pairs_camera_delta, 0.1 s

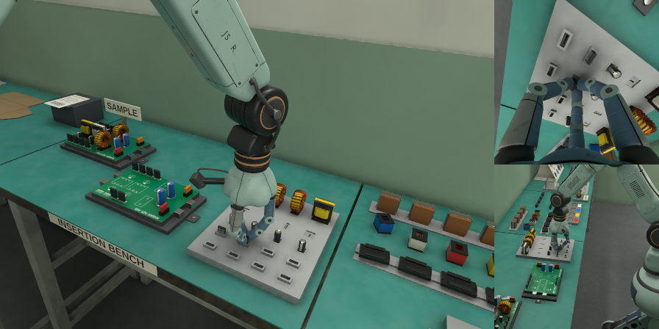R -2 130 616, -6 87 48, 46 -40 79, 4, tips 0 -14 146, 7 4 146, -6 4 146. Base. Camera 432, 6 -87 -48

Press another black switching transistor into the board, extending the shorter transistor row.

position x=+0 y=+0 z=+0 grip=-4 thumb thumb_x=+0 thumb_y=+9 thumb_z=-4 index index_x=-11 index_y=-6 index_z=-6 middle middle_x=+10 middle_y=-6 middle_z=-7
